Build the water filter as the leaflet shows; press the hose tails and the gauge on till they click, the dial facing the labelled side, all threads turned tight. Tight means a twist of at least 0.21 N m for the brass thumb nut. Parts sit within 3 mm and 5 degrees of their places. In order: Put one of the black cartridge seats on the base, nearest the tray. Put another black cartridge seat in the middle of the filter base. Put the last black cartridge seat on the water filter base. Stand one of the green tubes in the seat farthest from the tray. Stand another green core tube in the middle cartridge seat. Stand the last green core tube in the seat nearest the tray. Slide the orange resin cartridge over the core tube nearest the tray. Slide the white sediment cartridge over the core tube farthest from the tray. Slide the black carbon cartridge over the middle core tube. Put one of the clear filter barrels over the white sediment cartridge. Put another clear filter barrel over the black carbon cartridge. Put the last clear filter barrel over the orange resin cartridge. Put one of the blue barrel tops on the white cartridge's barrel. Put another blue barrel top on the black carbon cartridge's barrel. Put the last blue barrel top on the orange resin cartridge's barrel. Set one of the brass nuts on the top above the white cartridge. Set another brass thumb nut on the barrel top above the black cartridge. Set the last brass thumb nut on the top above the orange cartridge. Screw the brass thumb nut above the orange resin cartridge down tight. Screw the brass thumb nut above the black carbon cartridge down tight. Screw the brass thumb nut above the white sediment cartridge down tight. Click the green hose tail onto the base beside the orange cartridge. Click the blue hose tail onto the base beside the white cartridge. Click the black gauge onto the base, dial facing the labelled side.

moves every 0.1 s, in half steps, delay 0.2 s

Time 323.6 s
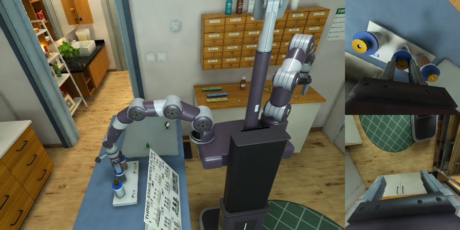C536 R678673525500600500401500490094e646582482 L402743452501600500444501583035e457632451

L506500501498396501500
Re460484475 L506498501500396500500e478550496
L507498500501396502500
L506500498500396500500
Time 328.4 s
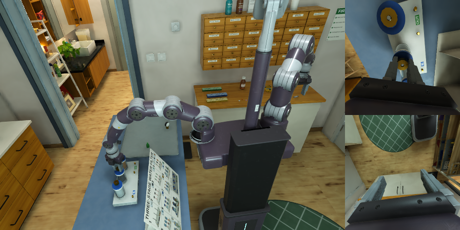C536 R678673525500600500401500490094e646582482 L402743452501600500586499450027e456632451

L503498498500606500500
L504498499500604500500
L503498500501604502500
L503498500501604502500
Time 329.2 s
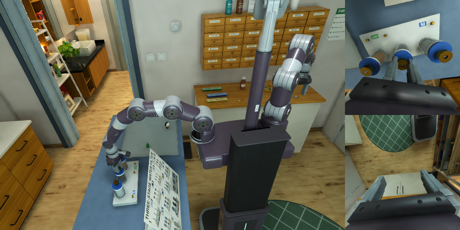C536 R678673525500600500401500490094e646582482 L403743452502600500450501413027e456633451

L503498500501604502500
L503498500501606502500
L503496500501604502500
L503496500500604500500
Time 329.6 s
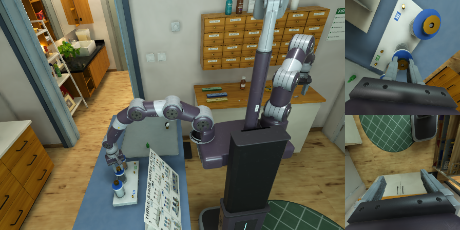C536 R678673525500600500401500490094e646582482 L402743451501600500403501474027e456633451

L504496502498604501500
L506496501501604502500
L506496501501604502500
L506496501501604502500
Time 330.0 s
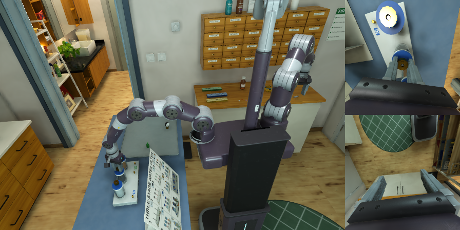C536 R677673525500600500401500490094e646582482 L402744452501600500419501559027e456632451

L506496501500580500500
L506496501500540500500
hold
hold
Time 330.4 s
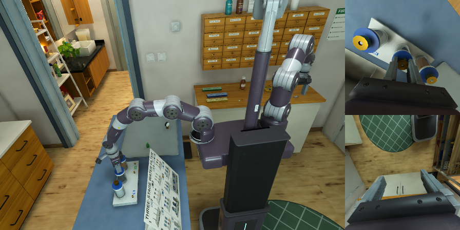C536 R678673525500600500401500490094e646582482 L402744452501600500462501592027e457632451

L506496501501498502510
L506496501501500502508
L507498500500500500500
hold
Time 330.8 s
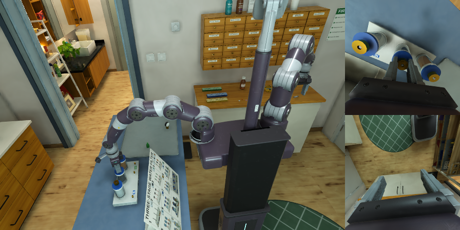C536 R678673525500600500401500490094e646582482 L402743452500600500463500593037e457632451

L506500498500492500500
L506500498500456500500
L507500500500418500500
L507500500500400500500
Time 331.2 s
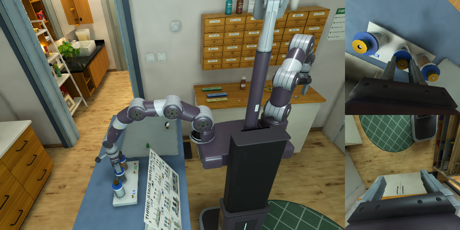C536 R678673525500600500401500490094e646582482 L402743452500600500457500590035e457632451

L506498501500396500500
L506498501500396500500
L506500501498396501500
L504500499498396501500
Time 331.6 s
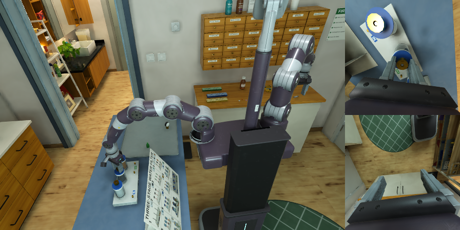C536 R678673525500600500401500490094e646582482 L402743452501600500407500537035e457632451

L506498498500396500500
L507498500500396500500
L507500500500396500500
L506500501500398500500
